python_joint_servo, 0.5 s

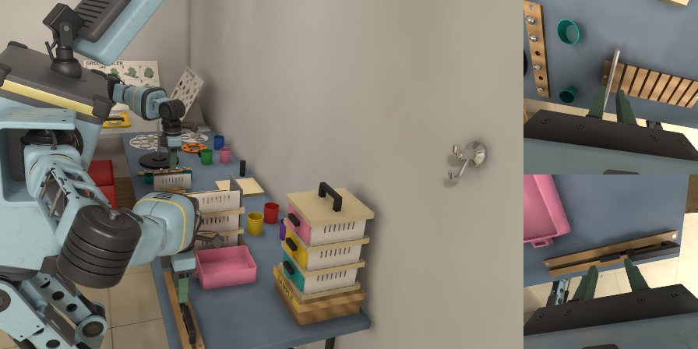R joints 106 80 -111 139 70 -74 62, 295 -329 69, 0 0 -100, 0 -100 0, 48. L joints 89 69 -79 123 79 -87 53, 390 327 108, -1 0 -100, 0 -100 0, 20. Torso joints 453. Base. Camera 144 -1156 738, 34 85 -40, 94 -35 6
right.servo_j([1.855, 1.394, -1.942, 2.423, 1.213, -1.289, 1.083])
right.gripper.move(0.048)
left.servo_j([1.555, 1.213, -1.375, 2.144, 1.379, -1.511, 0.923])
left.gripper.move(0.020)
torso.move(0.453)
base.move(0.000, 0.000, 0.000)

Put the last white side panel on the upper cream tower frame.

right.servo_j([1.854, 1.393, -1.942, 2.423, 1.213, -1.290, 1.084])
left.servo_j([1.559, 1.217, -1.433, 2.136, 1.345, -1.456, 0.921])
